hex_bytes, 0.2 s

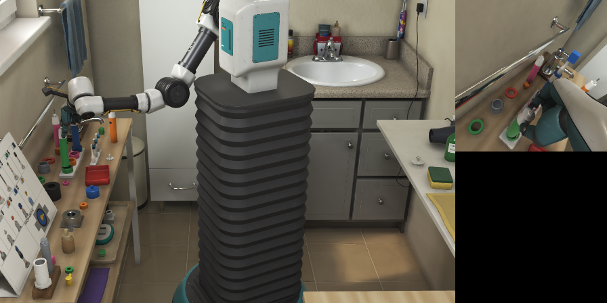R -561 870 1903, -26 96 -9, -30 1 96, 9, tips 16 30 124, 17 63 125, 6 45 63, -10 43 56, -22 42 50. Base. Camera 1040, 0 44 90, 100 0 0

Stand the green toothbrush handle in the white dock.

7F78037FB7B4804989FFF800800800800800800800800800800800800800800800800800800
